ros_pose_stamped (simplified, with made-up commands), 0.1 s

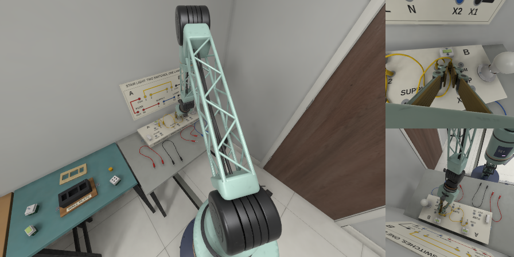R 870 -394 869, 61 -22 -76, -29 -96 4, 11. Base. Camera 43 156 1631, 55 -47 -69, -65 -76 0
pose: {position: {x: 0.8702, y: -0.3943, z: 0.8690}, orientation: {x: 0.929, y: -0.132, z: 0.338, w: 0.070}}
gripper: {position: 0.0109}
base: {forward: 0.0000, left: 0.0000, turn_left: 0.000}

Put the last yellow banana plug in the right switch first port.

pose: {position: {x: 0.8702, y: -0.3943, z: 0.8690}, orientation: {x: 0.932, y: -0.131, z: 0.330, w: 0.067}}
gripper: {position: 0.0000}
base: {forward: 0.0000, left: -0.0001, turn_left: 0.000}
